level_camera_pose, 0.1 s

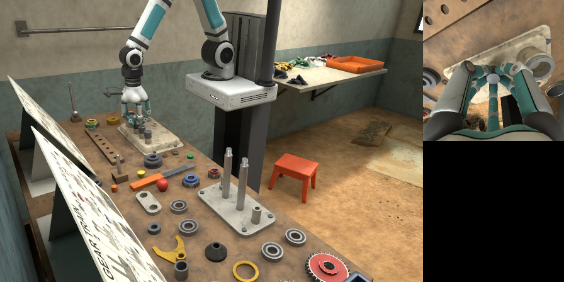R -284 489 1124, 0 100 0, 67 0 74, 23, tips 0 -20 146, 18 -6 146, 12 15 146, -12 16 147, -19 -6 146. Base. Camera 572, 2 45 89, 100 -4 0
R429622531500600500567500574023t500500500i500500500m500500500r500500500l500500500 B500500500

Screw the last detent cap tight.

R429621531500600500561500579024t500499500i500501499m499501500r501500499l500500499
